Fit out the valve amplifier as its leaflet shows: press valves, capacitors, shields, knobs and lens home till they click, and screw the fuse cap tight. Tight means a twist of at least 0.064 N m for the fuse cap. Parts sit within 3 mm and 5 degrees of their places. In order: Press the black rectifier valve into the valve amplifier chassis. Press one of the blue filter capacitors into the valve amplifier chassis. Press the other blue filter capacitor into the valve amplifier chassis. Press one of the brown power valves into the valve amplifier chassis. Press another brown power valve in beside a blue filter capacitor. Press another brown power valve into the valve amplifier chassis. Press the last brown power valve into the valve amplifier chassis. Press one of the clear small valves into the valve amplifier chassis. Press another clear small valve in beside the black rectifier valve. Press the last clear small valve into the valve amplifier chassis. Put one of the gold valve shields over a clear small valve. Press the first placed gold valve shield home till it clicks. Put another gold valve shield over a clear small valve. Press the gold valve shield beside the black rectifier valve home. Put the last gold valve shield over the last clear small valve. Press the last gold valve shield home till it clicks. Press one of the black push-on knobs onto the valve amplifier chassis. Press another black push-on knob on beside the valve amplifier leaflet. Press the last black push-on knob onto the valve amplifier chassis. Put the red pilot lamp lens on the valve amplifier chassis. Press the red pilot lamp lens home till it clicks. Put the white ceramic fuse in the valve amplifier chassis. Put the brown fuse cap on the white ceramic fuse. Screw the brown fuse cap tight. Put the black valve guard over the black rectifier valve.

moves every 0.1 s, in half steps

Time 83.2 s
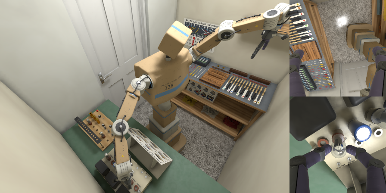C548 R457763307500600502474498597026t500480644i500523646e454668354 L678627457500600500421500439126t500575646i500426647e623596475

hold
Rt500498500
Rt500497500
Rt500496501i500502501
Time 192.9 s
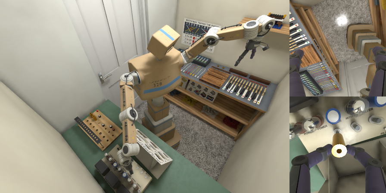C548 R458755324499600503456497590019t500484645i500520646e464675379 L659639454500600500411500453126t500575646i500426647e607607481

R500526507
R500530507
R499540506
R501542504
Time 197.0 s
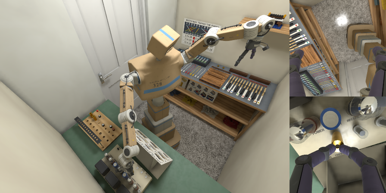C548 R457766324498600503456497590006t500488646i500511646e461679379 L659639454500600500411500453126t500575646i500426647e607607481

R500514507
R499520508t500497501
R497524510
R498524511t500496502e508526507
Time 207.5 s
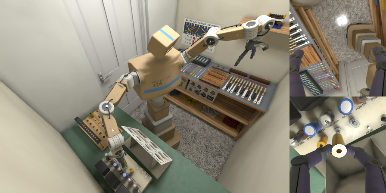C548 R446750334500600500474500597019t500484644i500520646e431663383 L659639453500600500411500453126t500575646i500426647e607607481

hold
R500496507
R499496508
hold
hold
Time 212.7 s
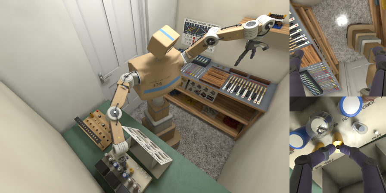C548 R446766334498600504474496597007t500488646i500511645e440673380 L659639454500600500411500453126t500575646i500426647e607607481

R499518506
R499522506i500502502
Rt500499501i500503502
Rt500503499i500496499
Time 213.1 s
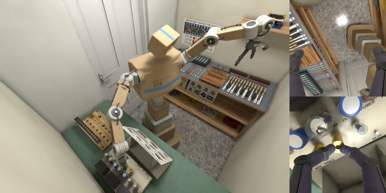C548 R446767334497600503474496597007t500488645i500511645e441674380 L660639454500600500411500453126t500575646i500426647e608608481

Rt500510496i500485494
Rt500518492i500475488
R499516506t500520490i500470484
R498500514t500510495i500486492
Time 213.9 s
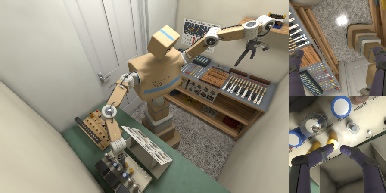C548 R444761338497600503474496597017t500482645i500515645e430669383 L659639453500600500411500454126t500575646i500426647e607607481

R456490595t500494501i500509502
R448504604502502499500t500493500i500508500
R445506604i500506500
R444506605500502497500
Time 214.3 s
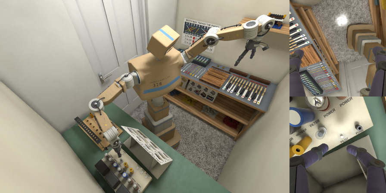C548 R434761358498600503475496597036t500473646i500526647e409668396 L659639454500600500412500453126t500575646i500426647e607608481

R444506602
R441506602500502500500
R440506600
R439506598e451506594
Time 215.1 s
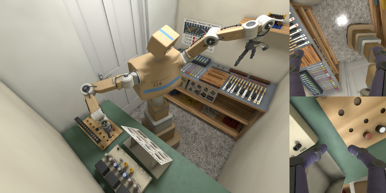C548 R408765397499600502477498597038t500472646i500527647e386669437 L659639454500600500411500453126t500575646i500426647e608608481

R431506592e489492606
R428506591498502501500e498492604
R426506588e504490595
R426506585e508488584
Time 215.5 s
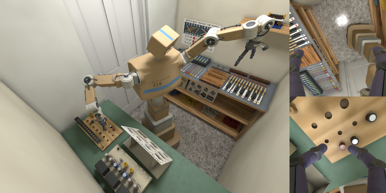C548 R393767415499600501478498597038t500472646i500527647e385667458 L659639454500600500412500453126t500575646i500426647e608608481

R423508588e513490580
R425506584499502498500e515488566
R425506584e513478548
R421506582e508464524
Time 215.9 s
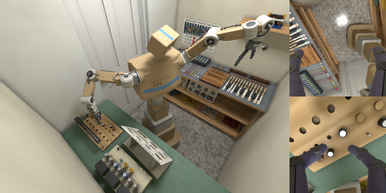C548 R377769433500600501479499598038t500472646i500527647e388664472 L659639454500600500411500453126t500575646i500426647e608608481

R420506580498500501500e506466511
R417506580
R418506577498502501500
R420504573
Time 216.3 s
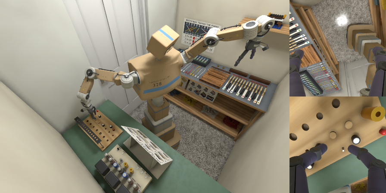C548 R359771449500600501479499598038t500472646i500527647e389661473 L659639454500600500411500453126t500575646i500426647e608609480

R425504566e496526495
R435504556e495534494
R450502543498502501500e499530488
R466500531
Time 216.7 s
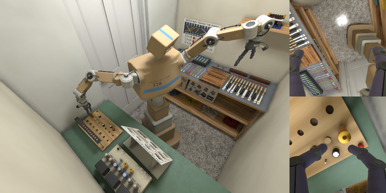C548 R345772460501600500480501598038t500472646i500527647e388667472 L659639454500600500411500453126t500575646i500426647e608608481

R480498520
hold
R498498504
hold
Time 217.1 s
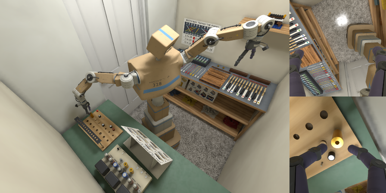C548 R342772463500600500480500598038t500472646i500527647e387668470 L659639454500600500411500453126t500575646i500426647e608608481

hold
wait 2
R503498500
R502498499
hold
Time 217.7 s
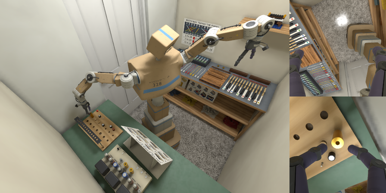C548 R342773462500600500480500598038t500472646i500527647e387668470 L659639454500600500411500453126t500575646i500426647e608608481

R501498502
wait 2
R501508502
R501518502
R500528500
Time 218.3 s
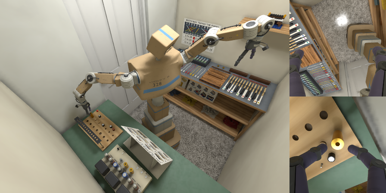C548 R342775462500600500480500598038t500472646i500527647e387670470 L659639454500600500411500453126t500575646i500426647e608608481

R501530502t500505500i500495500
R501524502
R501514502t500505500i500495500
Rt500505500i500495500
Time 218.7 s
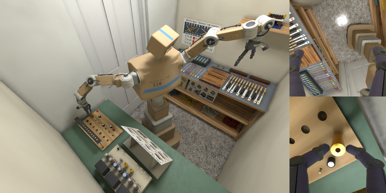C548 R342780462500600500480500598029t500477646i500523647e387675468 L659639454500600500411500453126t500575646i500426647e608608481

R501500502t500505500i500495500
R501498502t500505500i500495500
Rt500507497i500489496
Rt500522490i500468484
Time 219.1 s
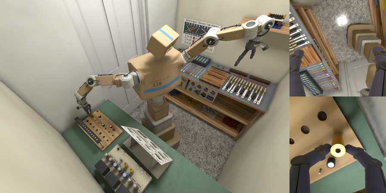C548 R342780462500600500480500598023t500480646i500520647e387676468 L659639454500600500411500453126t500575646i500426647e608608481

Rt500534480i500452467
R501494502t500537477i500449462
R501482502t500537477i500449462
R504466502
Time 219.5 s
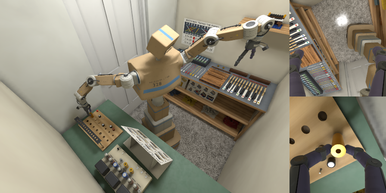C548 R342780462500600500480500598019t500483645i500519646e387675468 L659639454500600500411500453126t500575646i500426647e608608481

R508440494
R518424481500498500500
R539438456
R559466428499496498500e504460505
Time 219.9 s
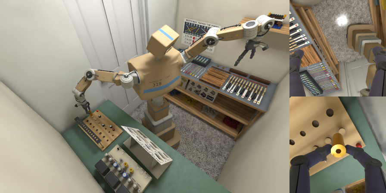C548 R346767458499600500479500598019t500483645i500519646e388661472 L659639454500600500411500453126t500575646i500426647e608608481

R570482413500496497500e502478499
R571484412499494498500
R570484413
R571484412499496498500
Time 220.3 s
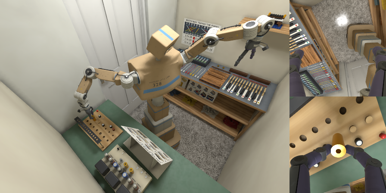C548 R360764439499600500476500597019t500483645i500519646e388657470 L659639453500600500411500453126t500575646i500426647e608608481

R571486414502496499500e491498464
R571484414500494500500e490502457
R571484412499494498500e490506450
R568484414499496498500e491508444
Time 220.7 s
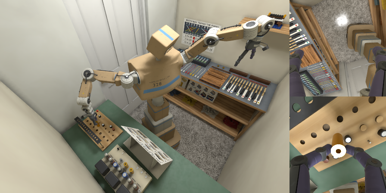C548 R375761421499600500472499596019t500483645i500519646e386657462 L659639453500600500411500453126t500575646i500426647e608608481

R571484412499496498500e492512436
R571484414499496498500e494512432
R571484414500496500500e498514421
R570484413500496500500e504516415
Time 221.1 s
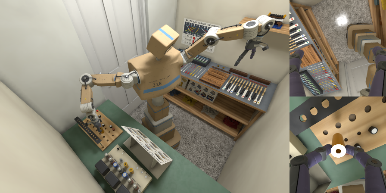C548 R390759402500600500470500595019t500483645i500519646e385660447 L659639454500600500411500453126t500575646i500426647e608607481

R569486416500494500500e508518414
R571484414499494498500e516520411
R568484417499496498500e523518410
R569484416500496500500e530522407
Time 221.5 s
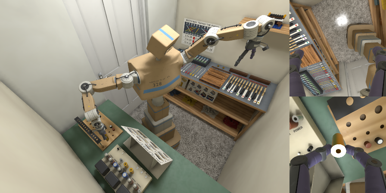C548 R404756384500600500466500594019t500483645i500519646e388663430 L659639453500600500411500453126t500575646i500426647e608607481

R568484414500496500500
R569484416500494500500
R571484414
R569484416498496501500
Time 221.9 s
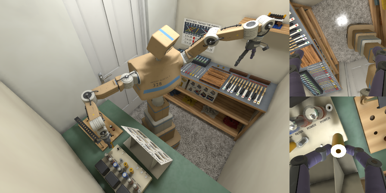C548 R418753366500600501463500593019t500483645i500519646e397668411 L659639453500600500411500453126t500575646i500426647e608608481

R566484418498496501500
R562484423498494501500
R553488438
R541490452e554488452
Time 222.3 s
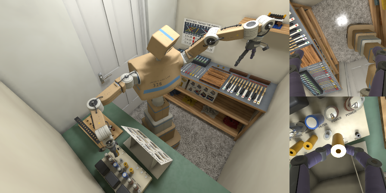C548 R431751350500600501460499592019t500483645i500519646e410670396 L659639453500600500411500453126t500575646i500426647e608608481

R529490468498498501500e541480464
R518490481t500535479i500449461
R508494494
hold
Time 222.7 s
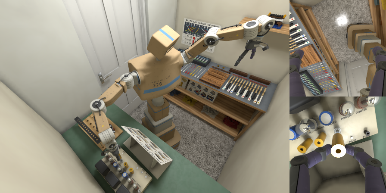C548 R435750345500600500460499591019t500483645i500519646e416667391 L659639454500600500411500453126t500575646i500426647e607608481

hold
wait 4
R501496504
hold
hold
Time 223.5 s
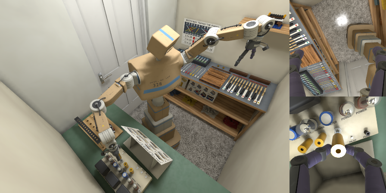C548 R435750345500600500460500591019t500483645i500519646e416667391 L659639453500600500411500453126t500575646i500426647e607608481

R502508503
R502520503503500500500
R501524504
R501524502e513502488
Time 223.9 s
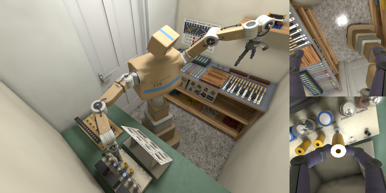C548 R436754345500600502460498591019t500483645i500519646e417668390 L659639453500600500411500453126t500575646i500426647e607608481

R501526504e510500493
R502528503e511502492
R501536504e512512493
R500542503e514518495
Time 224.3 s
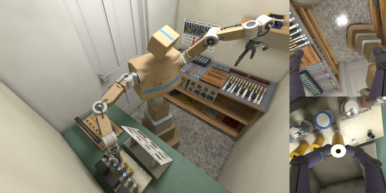C548 R436761344500600502460498591019t500483645i500519646e419669389 L659639454500600500411500453126t500575646i500426647e607608481

R501538504
R501526504
R501520504
R500518503
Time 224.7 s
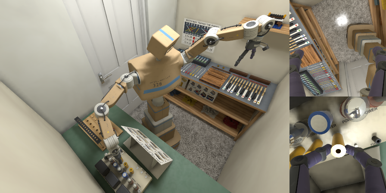C548 R436768345500600502460498591019t500483645i500519646e420672388 L659639453500600500411500453126t500575646i500426647e607608481

R500514503
R500518503
R498518501
Rt500536478i500449463
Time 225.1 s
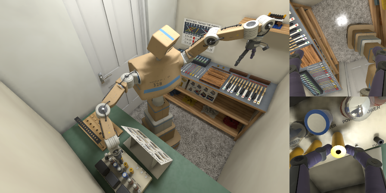C548 R436771345500600502460498591019t500483644i500519645e422674388 L659639454500600500411500453126t500575646i500426647e608608481

hold
hold
R501498504t500528485i500458475
Rt500510496i500484494
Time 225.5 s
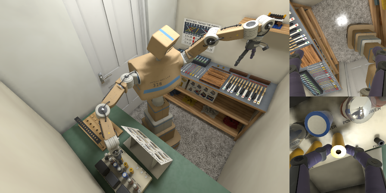C548 R436771345500600502460498591019t500483644i500519646e421674388 L659639454500600500411500453126t500575646i500426647e607608481

R500496503t500499500i500501500
Rt500497500i500502500
Rt500496500i500503500
hold
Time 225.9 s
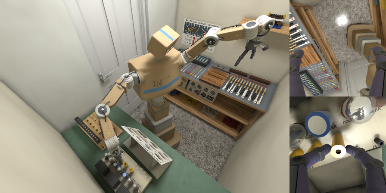C548 R436771344500600502460498591026t500479645i500522646e421674388 L659639453500600500411500453126t500575646i500426647e608608481

Rt500499500
R501494504t500499500i500501500
R501482504t500498501i500502501
R501472504t500497501
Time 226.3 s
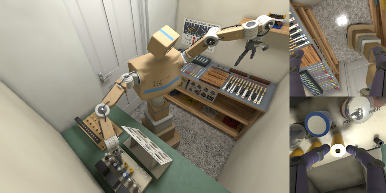C548 R436770345500600501460499591029t500477645i500523646e421673388 L659639453500600500411500453126t500575646i500426647e607608481

R500470503
R500474503
R501482504
hold
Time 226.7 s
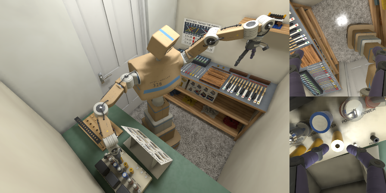C548 R435765345500600501460499591033t500475646i500525647e419671389 L659639453500600500411500453126t500575646i500426647e607608481

hold
Rt500505501i500493500
Rt500511501i500488500
Rt500506500i500494499
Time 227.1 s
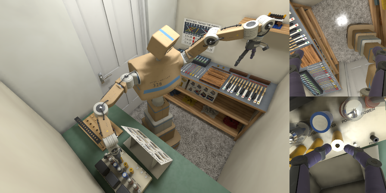C548 R435765345500600502460498591018t500482647i500517647e419671389 L659639453500600500411500453126t500575646i500426647e607608481

Rt500511496i500483494
Rt500504500i500496500
Rt500515494i500480491
Rt500525486i500467478
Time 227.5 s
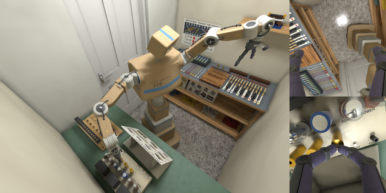C548 R435765345500600502460498591000t500493643i500505643e419671389 L659639453500600500411500453126t500575646i500426647e607608481

Rt500496502i500505503
R501498502t500493503i500509504
R501502502i500509504
R501508504
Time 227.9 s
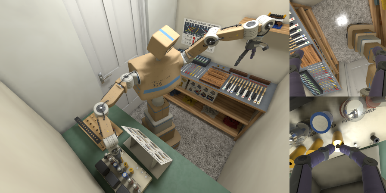C548 R435766345500600502460498591008t500487646i500511646e420671389 L659639453500600500411500453126t500575646i500426647e607608481

R501512504
R501514504t500501500i500501501
R500518503t500505499i500495499
R500522503t500513495i500483493
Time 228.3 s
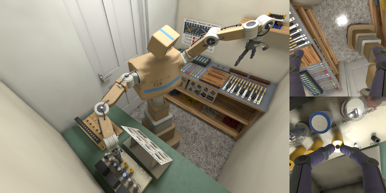C548 R436767345500600501460499592007t500487645i500512645e420672389 L660639454500600500411500453126t500575646i500426647e608608481

Rt500522489i500471484
Rt500525486i500466479
Rt500494504i500509505
Rt500492505
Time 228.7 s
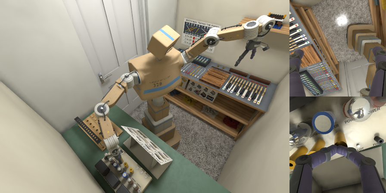C548 R436767343500600500460500592000t500492643i500504642e420672389 L660639454500600500411500453126t500575646i500426647e608608481

R495512514t500484505i500516505
R496502511t500480504i500518504
R496488511t500478504i500518504
R488468521501504502500t500480503i500518503
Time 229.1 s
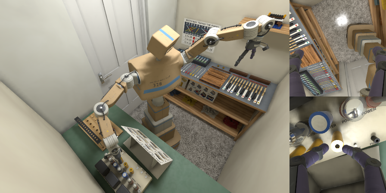C548 R435766345500600501460499592031t500472647i500519646e419672389 L659639453500600500411500453126t500575646i500426647e608608481

R475454544500508500500t500499500i500513502
R460470570500512500500t500507499i500502500
R449496588500516500500t500504499i500501500
R443514598500518500500
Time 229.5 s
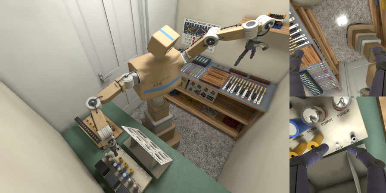C548 R426762359499600500469499595035t500474646i500526647e406669400 L659639454500600500411500453126t500575646i500426647e607608481

R443518598502520499500
R443516598502520499500
R443516598500520500500
R445516596500518500500
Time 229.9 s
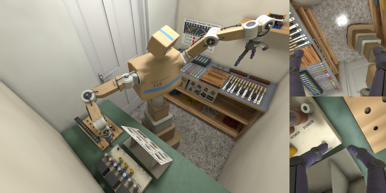C548 R414766379499600500482500598036t500473646i500526647e394668416 L659639453500600500412500453126t500575646i500426647e608608481

R443518598502518499500e464496585 Le502502496
R443516598502518499500
R445518596500518500500
R443516598500518500500
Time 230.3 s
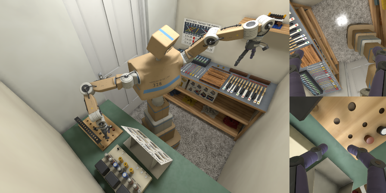C548 R402771398499600501495499600036t500473646i500526647e387667434 L659639454500600500411500453126t500575646i500426647e608608481

R442516596500518500500e486490588
R444516595500518500500e492494586
R443518598500520500500e498494584
R445516596499520498500e503492580
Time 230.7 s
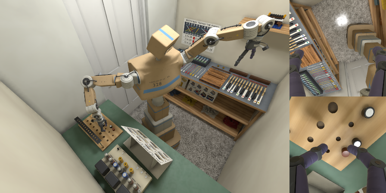C548 R390775418500600501509499600036t500473646i500526647e385665452 L659639454500600500411500453126t500575646i500426647e608608481

R442516596498518501500e507494580
R444516595498518501500e510494570
R445516594500518500500e512500559
R444516595500518500500e513502558
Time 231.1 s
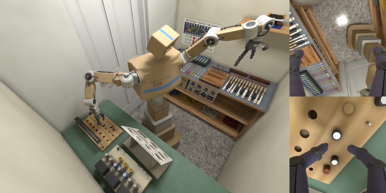C548 R378779437500600501522499598036t500473646i500526647e387664467 L659639454500600500411500453126t500575646i500426647e608608480

R444516595500518500500e514508552
R445516594500518500500
R451514584498516501500
R460512573498514501500
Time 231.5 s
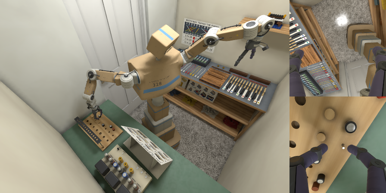C548 R366783455501600500534500594036t500473646i500526647e389666476 L659639454500600500411500453126t500575646i500426647e608608480

R467508560501512502500
R479504538501508502500
R488502524
R494500512
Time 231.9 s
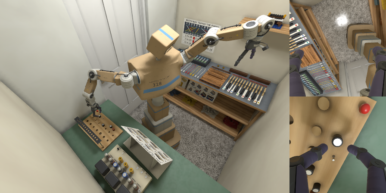C548 R362784462500600500538500592036t500473646i500526647e390668479 L659639454500600500411500453126t500575646i500426647e608608480

hold
hold
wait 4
R500498500
hold
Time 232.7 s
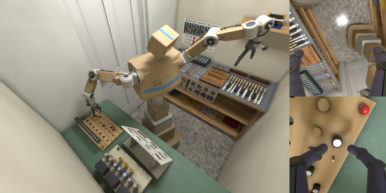C548 R362784462500600500538500592036t500473646i500526647e390668478 L659639454500600500411500453126t500575646i500426647e608608480

hold
hold
R501508502
R501518502
R502528499
